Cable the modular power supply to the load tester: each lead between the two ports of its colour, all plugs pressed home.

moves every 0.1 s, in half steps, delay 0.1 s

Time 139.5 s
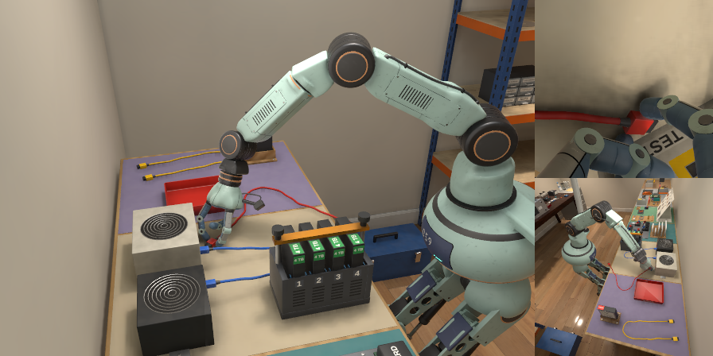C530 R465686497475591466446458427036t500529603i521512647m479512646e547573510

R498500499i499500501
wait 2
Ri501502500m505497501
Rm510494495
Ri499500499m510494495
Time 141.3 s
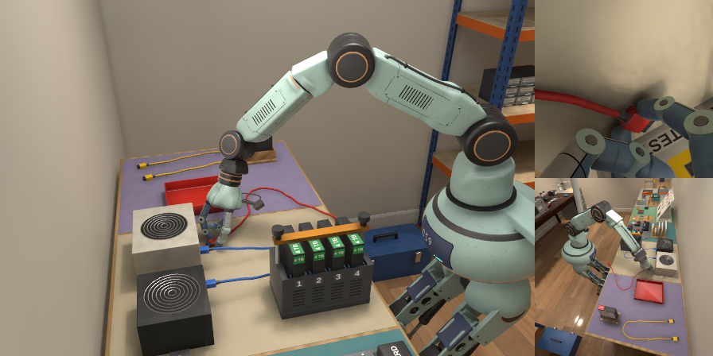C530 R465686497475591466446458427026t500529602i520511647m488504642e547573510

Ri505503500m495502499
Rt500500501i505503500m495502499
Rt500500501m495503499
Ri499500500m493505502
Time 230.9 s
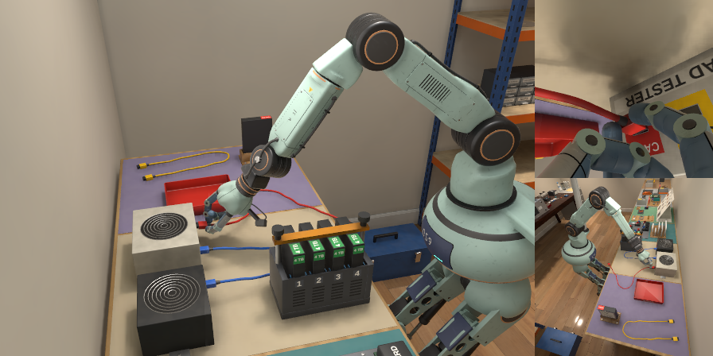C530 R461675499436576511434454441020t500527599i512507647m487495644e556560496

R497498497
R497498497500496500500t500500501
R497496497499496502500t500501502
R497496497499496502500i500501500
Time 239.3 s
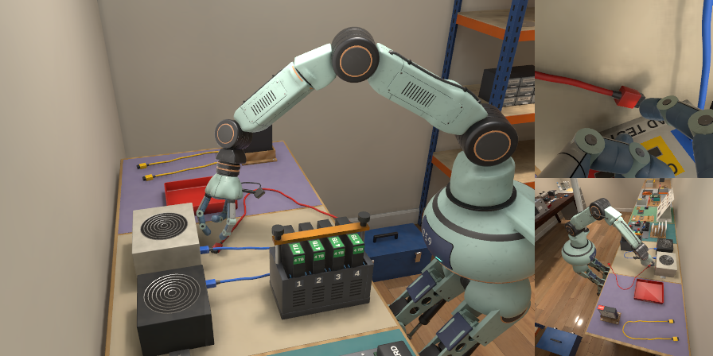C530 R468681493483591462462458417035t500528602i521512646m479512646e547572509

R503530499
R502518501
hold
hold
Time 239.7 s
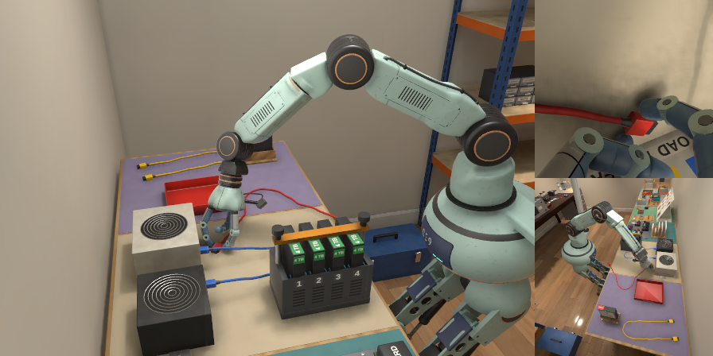C530 R469686493483591462463458417035t500528602i521513646m479513646e546574510

Rm499499501
Ri501499501m498499501
R501500498
R499500497
R499500497m498499500
Ri501501500
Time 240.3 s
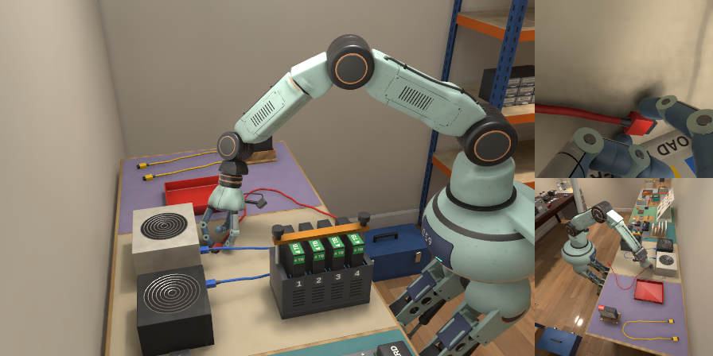C530 R469686492483591462463458417035t500528602i521511647m478512647e546574509

hold
Ri501503499m500501499
Ri495498501m499502500
Ri489494495m506498500
Rm508496498
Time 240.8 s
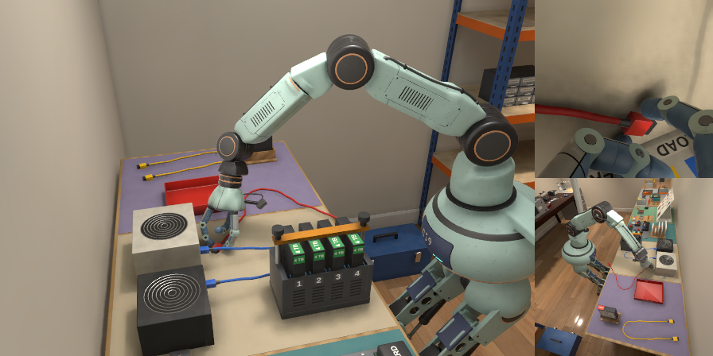C530 R469686492483591462463458417034t500528602i519512647m478512647e546574509

Ri499499500m511494495
R500500500i495497500m505498500
Ri490495494m507497499
Ri487494492m505498500
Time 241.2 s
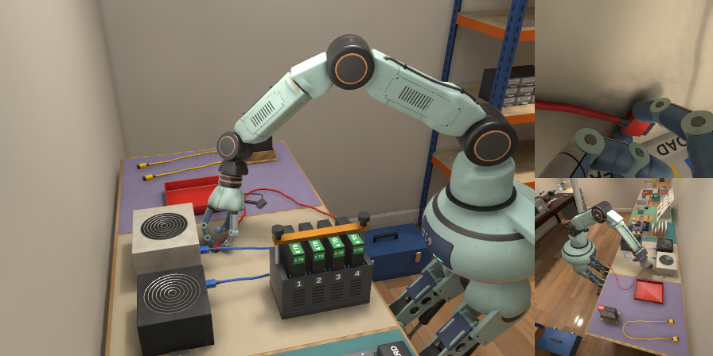C530 R469686492483591462463458417027t500528602i514507645m483509646e546574509

Ri490496493
Ri492500496m507497498
Ri493501497
hold
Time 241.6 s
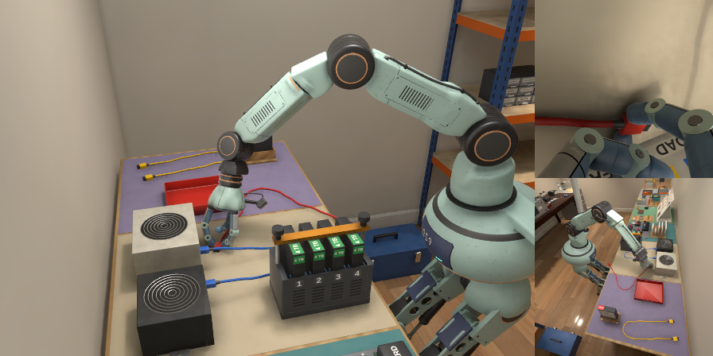C530 R469685492483591462463458417025t500529602i513504642m483509647e546574509

Ri493502497m507496497
hold
R500500500
R503484505500502500500
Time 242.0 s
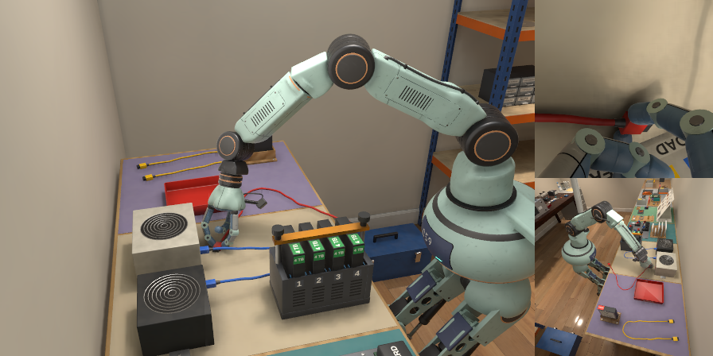C530 R469685492483591462463458417026t500528602i514505642m483508647e546574509

R505468510500508500500
R504468512500522500500
R501478511500536500500
R499486508500544500500
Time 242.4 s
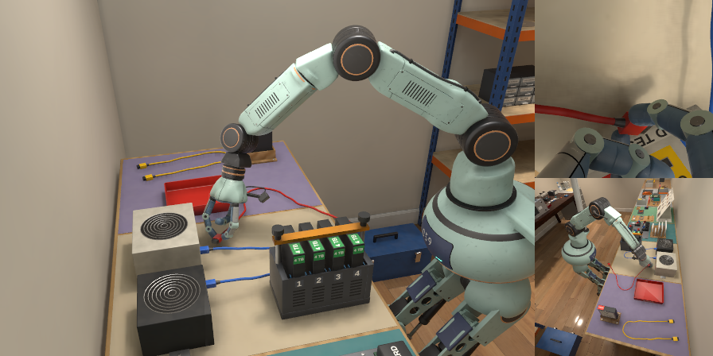C530 R469680495477591465450458424025t500529602i513506642m482507647e550568509

R497488508500548500500m508499497
R497490509500550500500
R495490509500550500500
R493490508500548500500
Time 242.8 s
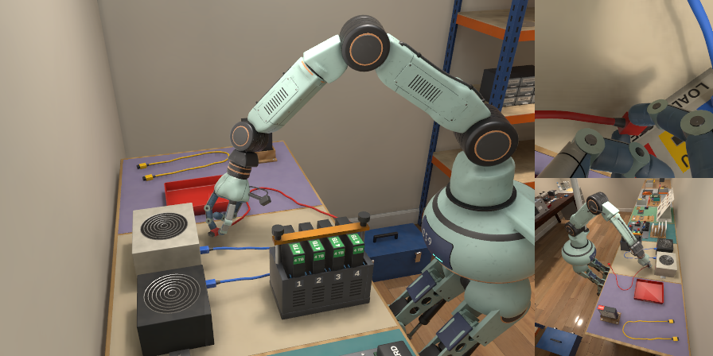C530 R468677497466591475426458448025t500528602i513506642m482507647e553562507

R493490508500550500500
R492490506499550502500
R491490503499548502500
R489492503500542500500
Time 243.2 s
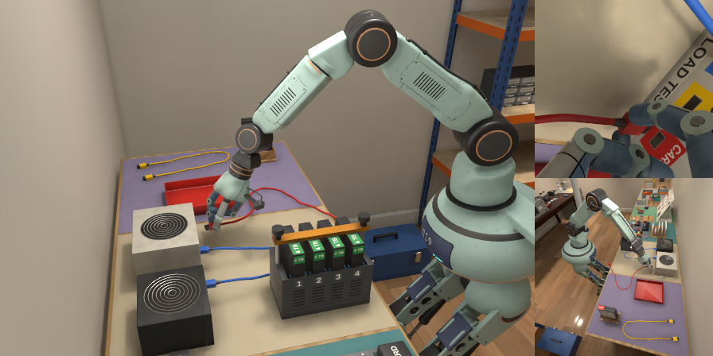C530 R466675499459591489412458478026t500528602i513506642m482507647e555560504

R487494502500534500500
R482496503500520500500
R478496501500508500500
R485498499
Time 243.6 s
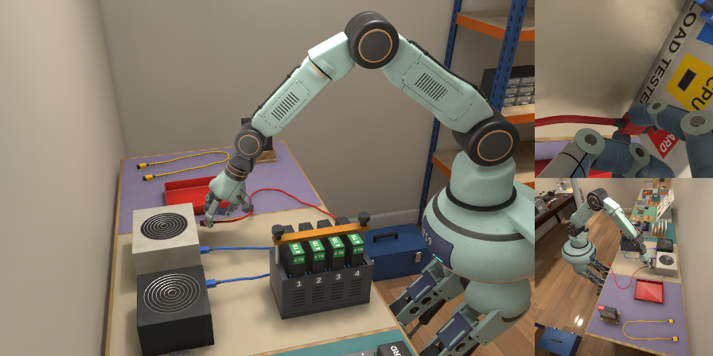C530 R462674499458591496410458492026t500528602i513506642m482508647e554561502

R496500499500502500500
R500500500
hold
hold
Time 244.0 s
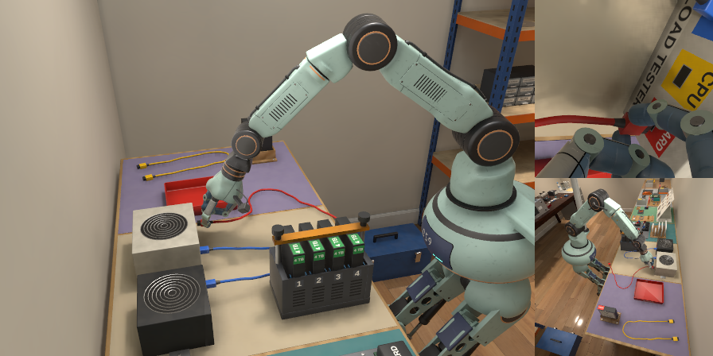C530 R462674499458591497410458493026t500528602i513506642m482508647e554561502

hold
hold
hold
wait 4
R501500496511496497500
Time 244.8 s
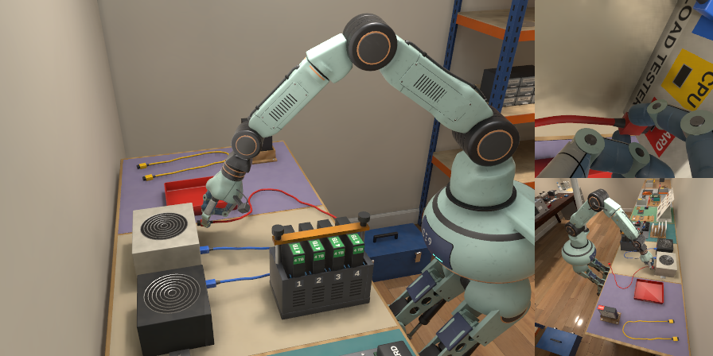C530 R462674499458591497410458493026t500528602i513506642m482508647e554561502

R500500494523492495500
R499500491522492497500
R496502492515496499500
hold
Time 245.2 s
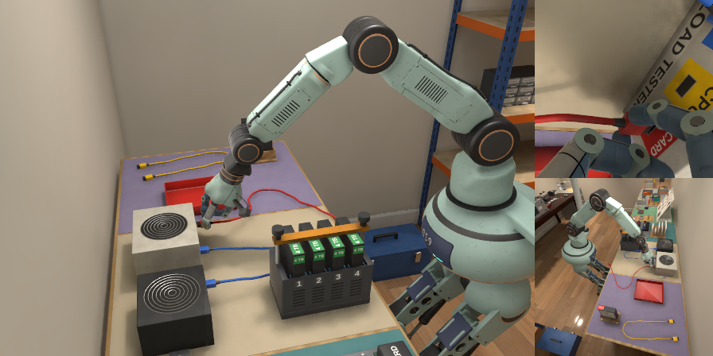C530 R461674498460591508409462483026t500529602i513506642m482508647e554562498

R498500499503500499500
R500500500
hold
hold
hold
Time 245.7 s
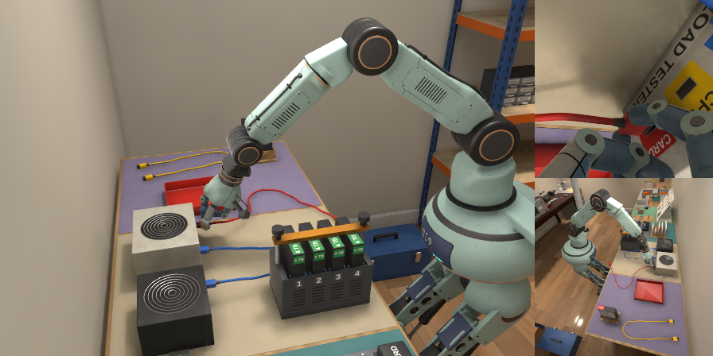C530 R461674498460591509409462482026t500528602i513506642m482508647e553563498

hold
R497500501
R497500503
R495500503
R494500500
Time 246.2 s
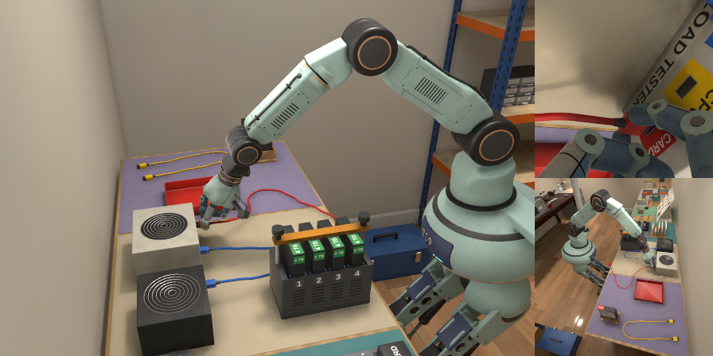C530 R461674499460591509409462482026t500528602i513506642m482508647e553563498

R492502499499500504500
R492502497499500508500
R494500498
R496498499499500502500
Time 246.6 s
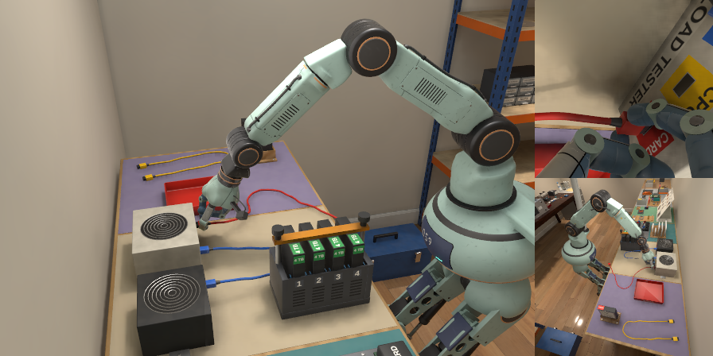C530 R460675499457590509410459482025t500528602i513505642m481506646e553563498

hold
hold
Ri491498501m510499501
Ri485494492m516496494
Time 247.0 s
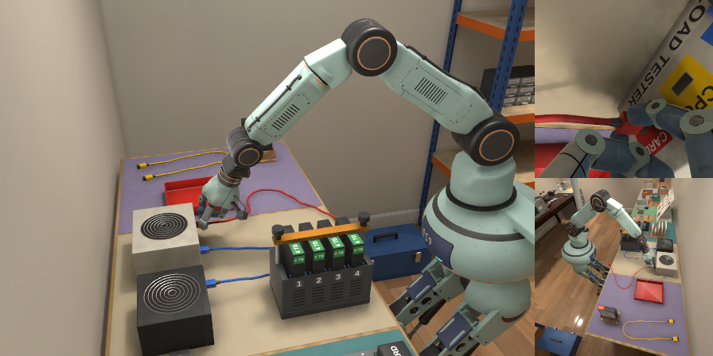C530 R459675499457590508410459482025t500528602i513504642m481506647e553563498

hold
Ri486497490m517497491
Ri487500492
Ri487502493m516498493
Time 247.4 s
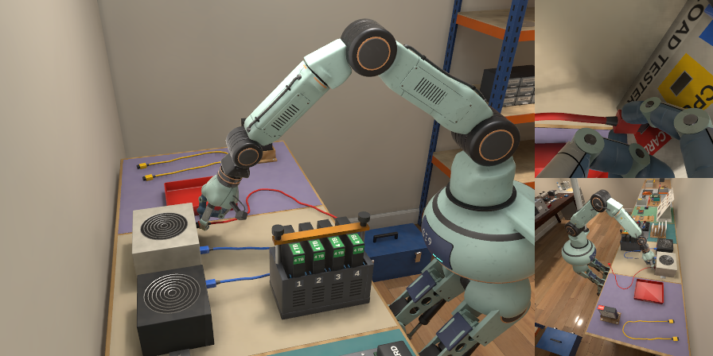C530 R459675498457590508411459482023t500528602i513500641m482504647e553563498

Ri486502493
hold
hold
hold
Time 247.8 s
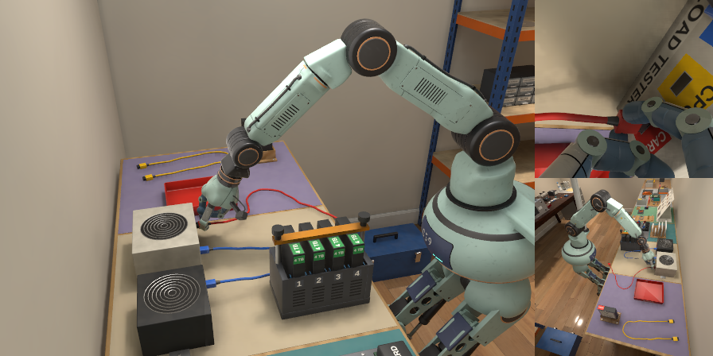C530 R459675498457590508410459482023t500528602i513501641m483504647e553563498

hold
R499498497494508500500
R499498497490514499500
R497498497492510504500
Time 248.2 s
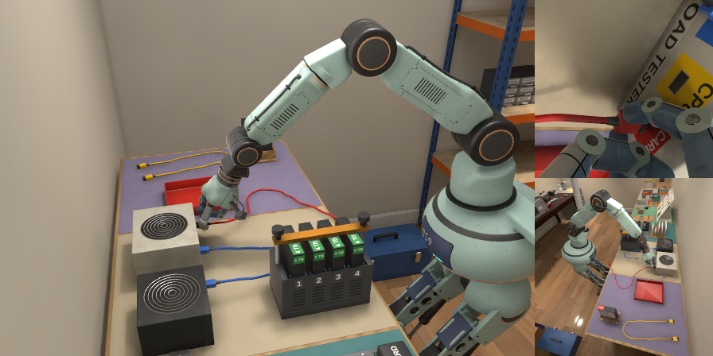C530 R459674498458590507410459489023t500528602i513501641m482504647e553563498

R494500498495504509500
R494500498497500509500
R492500497
hold
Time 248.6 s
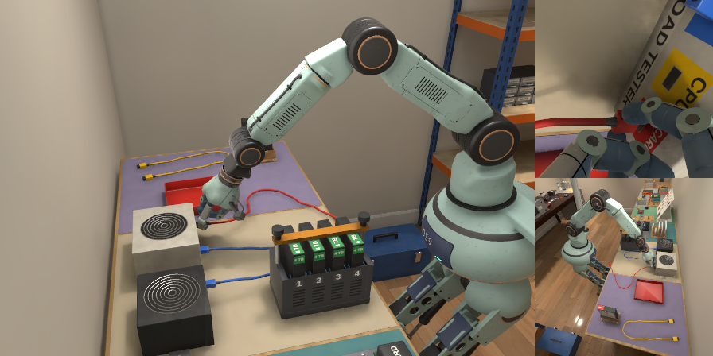C530 R458674498454588506412454491023t500528602i512500641m482502646e553563498

R494500498499500502500
hold
hold
Ri485499497m513502500
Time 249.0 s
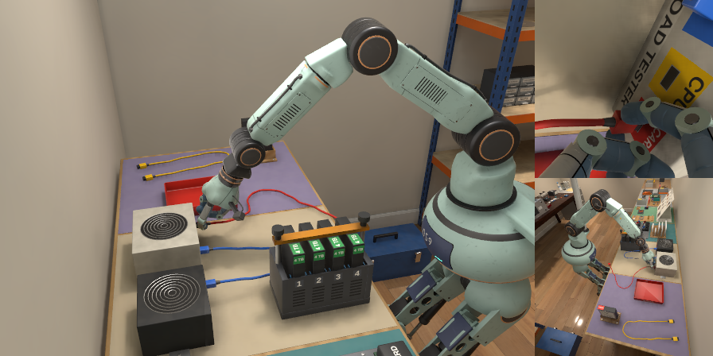C530 R458674498453588505412454492023t500528602i512499640m482501646e553563498

Ri480496487m523496490
hold
Ri482498487m525496487
Ri482500489
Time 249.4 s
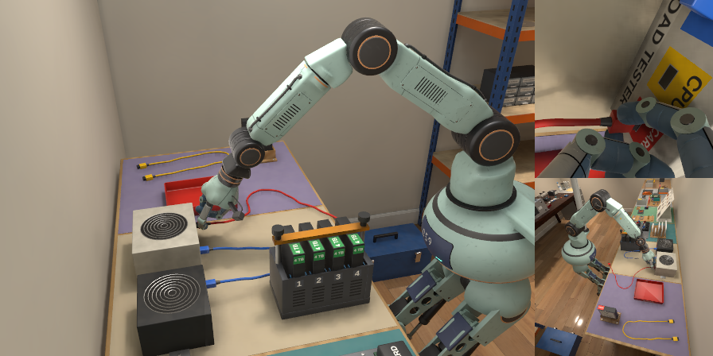C530 R458674498453588505412453492023t500528602i511496640m481500647e553563498

Rm524498489
Ri481501489m523498489
hold
hold
R496500499
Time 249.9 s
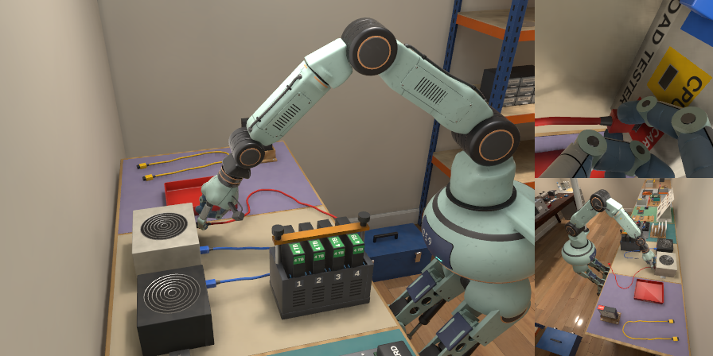C530 R458674498453588505412453492023t500528602i511496640m481499646e553563498

R494500498499500502500
R492500497501500504500
R492500497501500504500m523499490
R492500497i481503490m523500490
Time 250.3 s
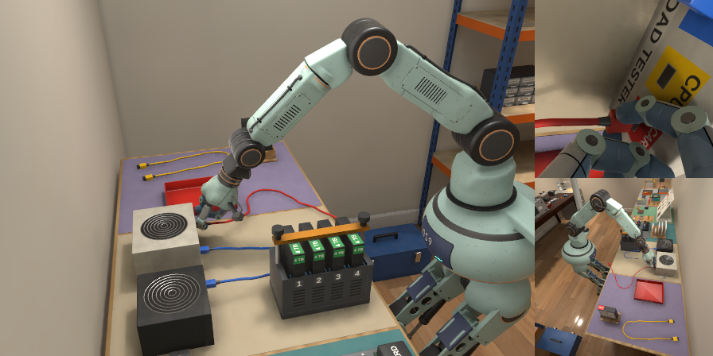C530 R457674498451587506413452492024t500528602i511495639m481498646e553563498

hold
hold
hold
Rm515504499
Rm525499488
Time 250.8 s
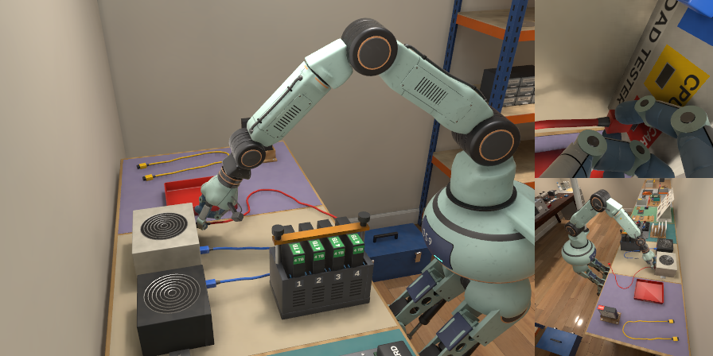C530 R457674498451587506413452492024t500528602i511494639m481498646e553563498

hold
Ri486505494m527494485
hold
hold
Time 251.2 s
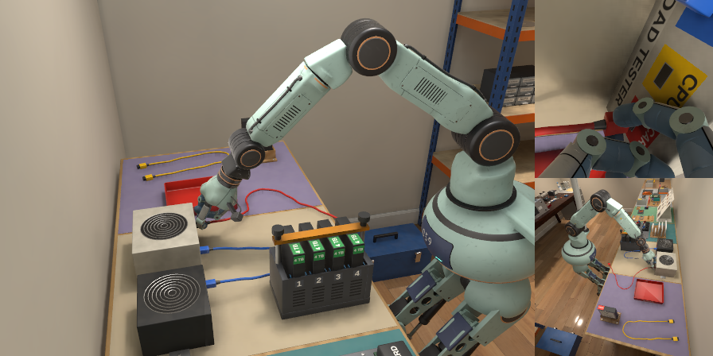C530 R457674497451587506413451492024t500528602i509494637m480501647e553563498

Ri486506495m526493486
hold
hold
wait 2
R494500498499500502500
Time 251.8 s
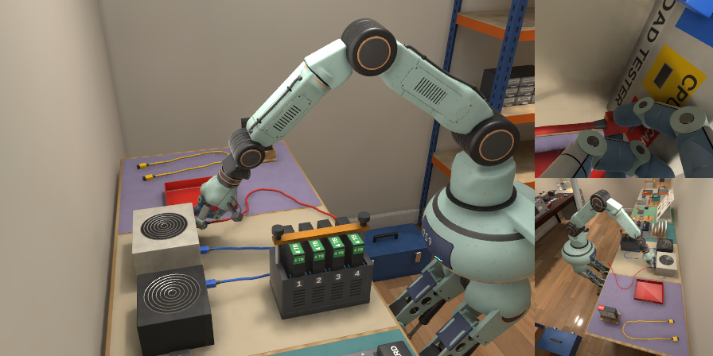C530 R457674497451587505413451492024t500528602i509494637m480500647e553563498

R491500495
hold
hold
hold
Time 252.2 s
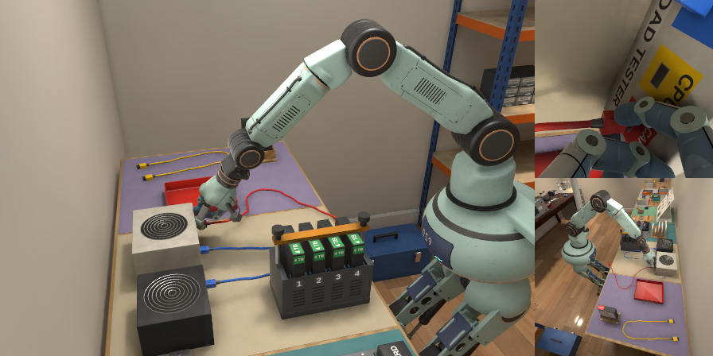C530 R456674497450587505413451492024t500528602i511495638m480496645e553564498

hold
hold
hold
Ri485503498m515507499
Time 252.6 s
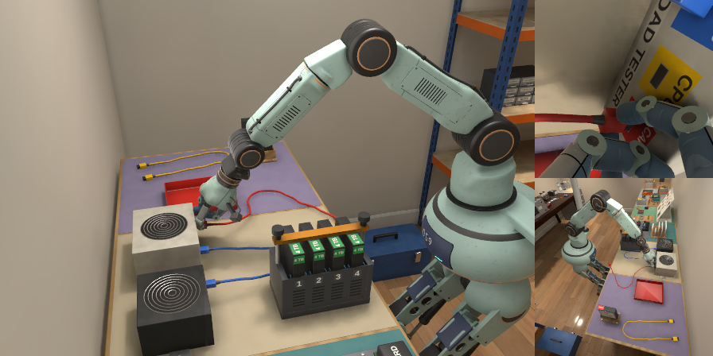C530 R456674497450587505413451492024t500528602i511496639m481495645e553564498

Ri477497485m526501488
Rm526501487
Ri479498484m528499485
Ri479499485
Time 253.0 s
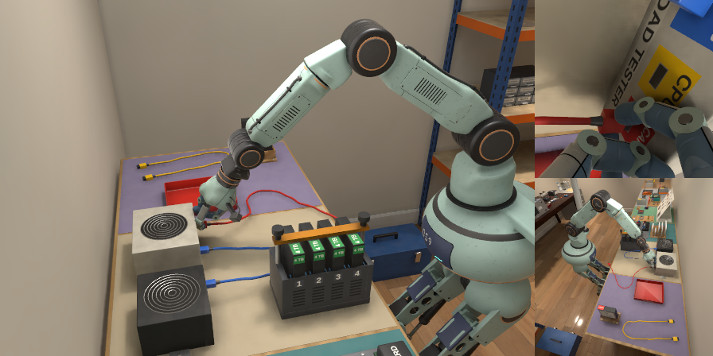C530 R456674497450587505413451492024t500528602i510494639m480496645e553564498

Ri479500486
Rm527500487
hold
hold
R492500499496500501500
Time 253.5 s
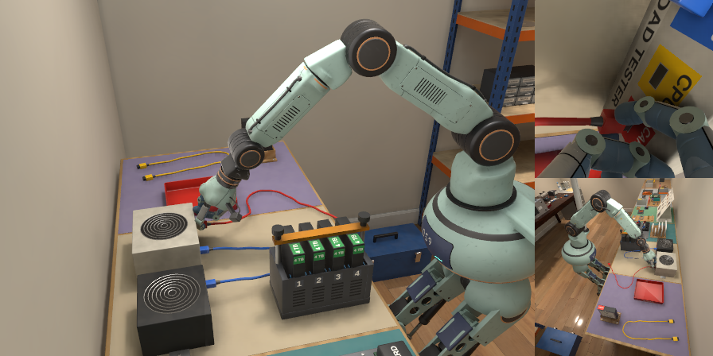C530 R456674497450587505413451492024t500528602i510495639m480496645e553564498

R487498500492498499500
R487498502
R488498504497500501500
hold
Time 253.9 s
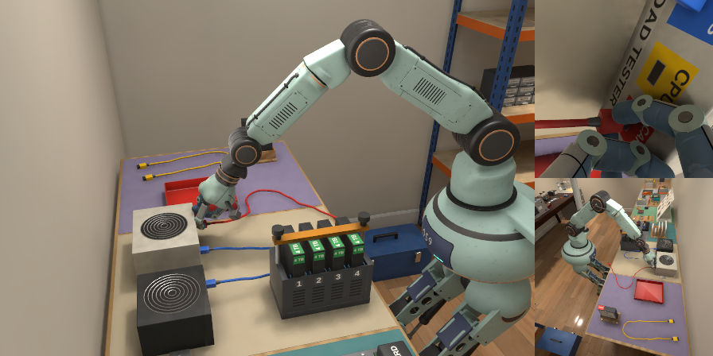C530 R455674497450587501414450493025t500528602i511491637m481495644e552564499

hold
R494498494
R494498485
hold
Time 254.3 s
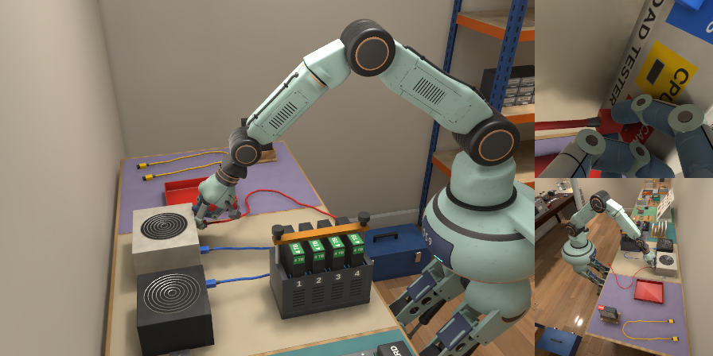C530 R455674497450587501414450494025t500528602i510491637m480494644e553564499

hold
R492500497
R491500501
hold
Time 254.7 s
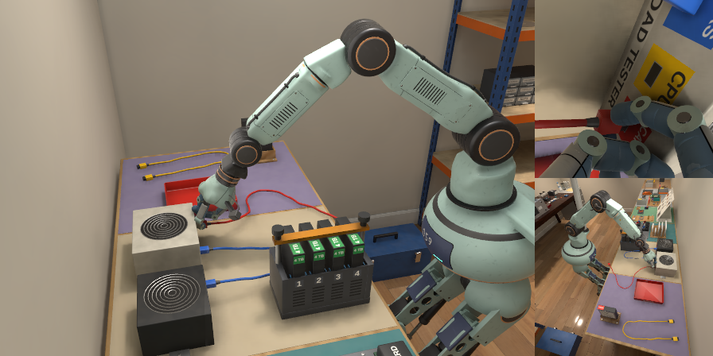C530 R455674497450587501414450493026t500528602i509491637m479494644e553564499

R492500499
hold
hold
R490500499
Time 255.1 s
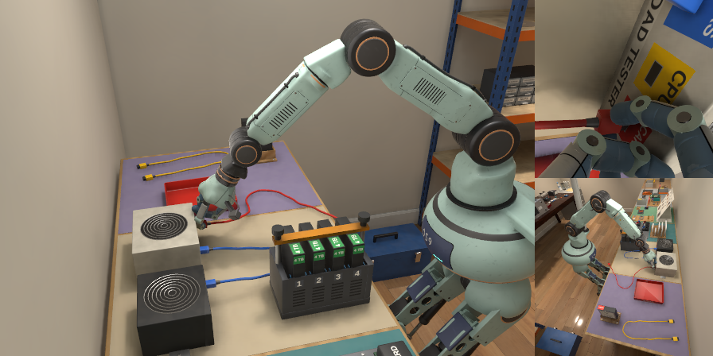C530 R455674497450587501414450493026t500528602i509491637m480494644e553564499

R488498498
R489498501
R489498503
R489500503
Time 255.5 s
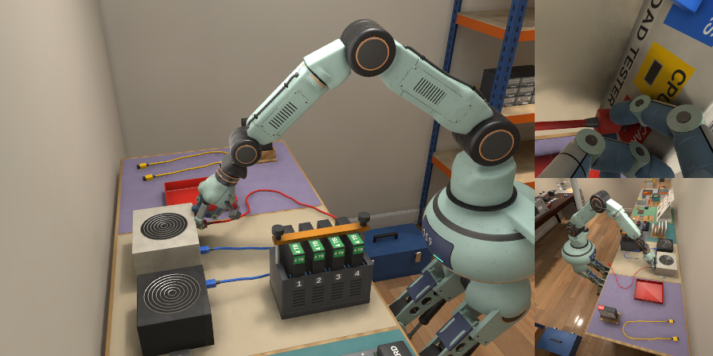C530 R455673497450587501414450493026t500528602i510490637m480493644e552564499

hold
R491500495
R494500487
hold
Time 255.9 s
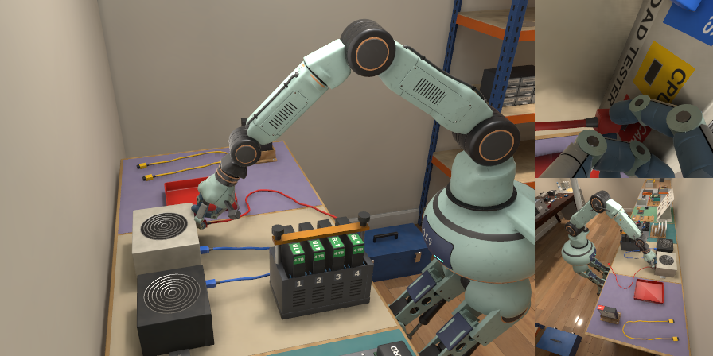C530 R455673497450586501414450493026t500528602i509491637m480493644e553564499

hold
R489498496
R489498501
hold
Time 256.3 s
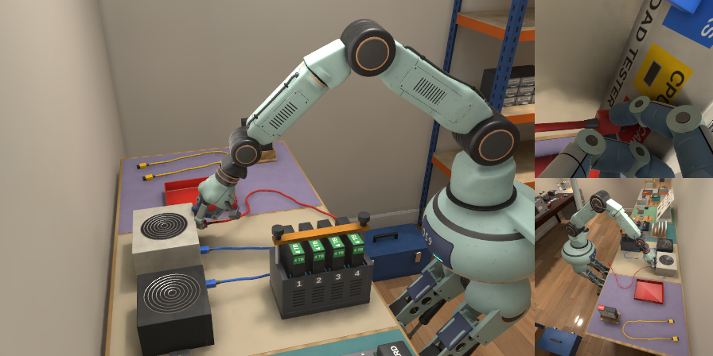C530 R455673497450587501414450493026t500528602i509490637m479494644e553564499

R490500499
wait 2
R496500499
R500500500501502498500
R506500502501500496500
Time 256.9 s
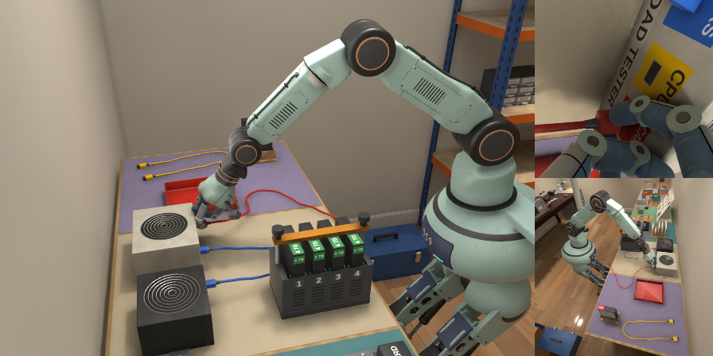C530 R455673497450587501414450493026t500528602i509491637m480494644e553564499

R510498501501500496500
R512498502502500494500
R512500502502500494500
R508500503
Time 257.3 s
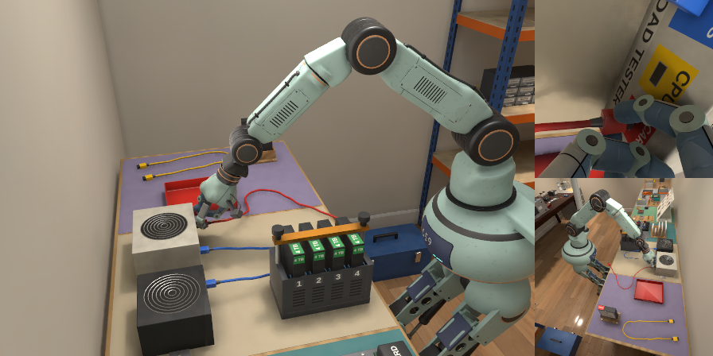C530 R457673497453588502412453493024t500528602i512493639m482499645e553563499

hold
hold
hold
hold
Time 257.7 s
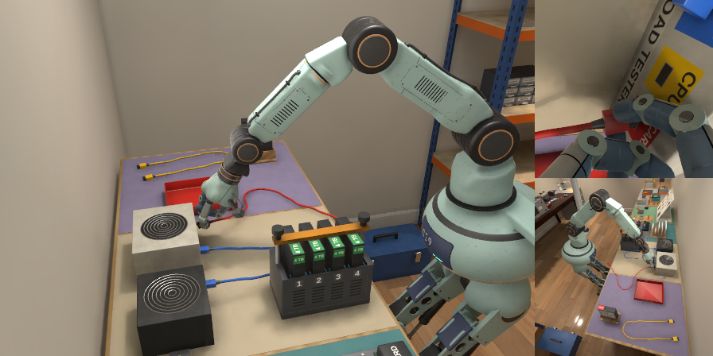C530 R458673497453588502412454493023t500528602i512492638m484502645e554562499

hold
hold
hold
hold
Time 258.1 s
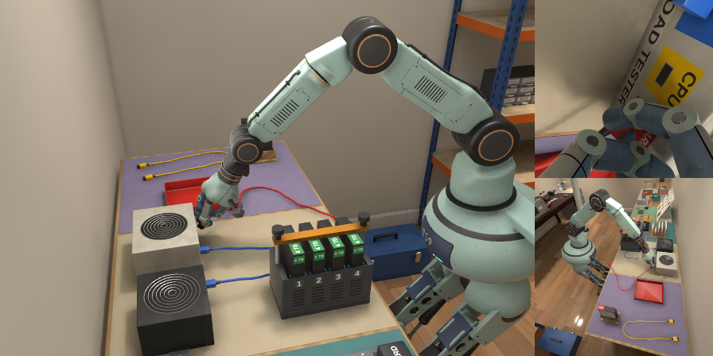C530 R458673497453589502412454493022t500528602i500485628m490510645e554562499

hold
Ri495505499m511492491
hold
hold
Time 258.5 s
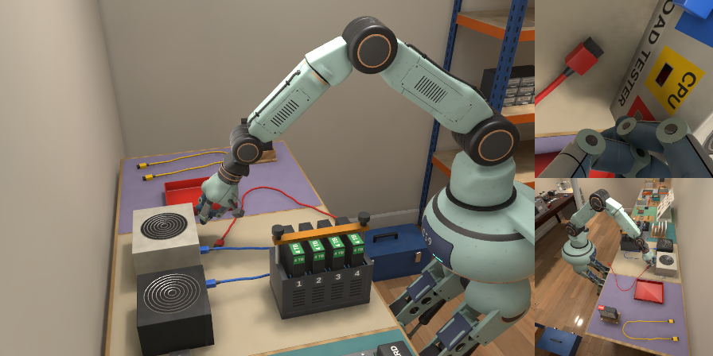C530 R458673497454589502412454493015t500529602i489491623m503501636e554562499

R499502504492508493500
R498502506484516486500
R496502507480520485500
R496500507480520485500
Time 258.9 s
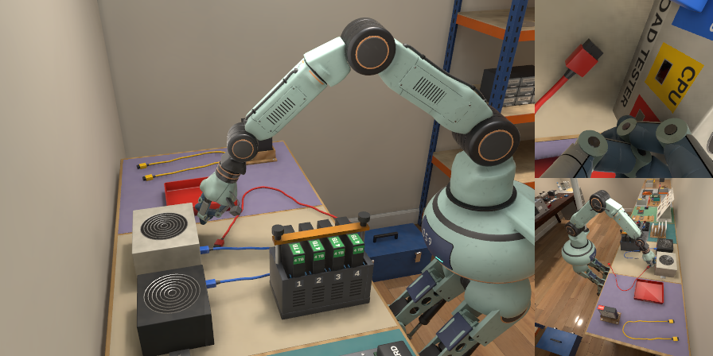C530 R458674498459591498409460503015t500529601i489491623m504501636e552564501

R494500506485516489500
R492502504491508495500
R495502503
R497500501498500499500
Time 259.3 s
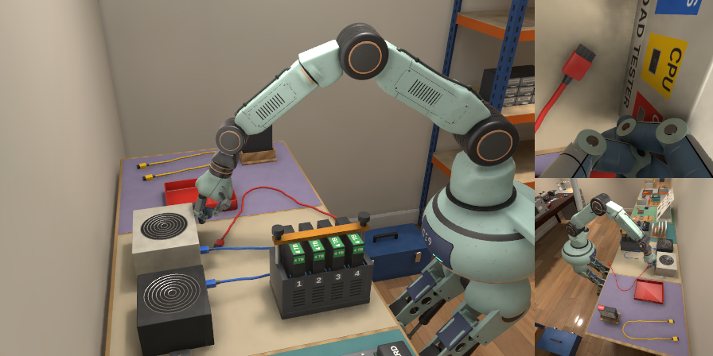C530 R457674499465594493407467516016t500529601i489491622m504501636e550567503

Ri493501494
Ri491500491
Ri506503510m491502508
Ri517509517m481508510
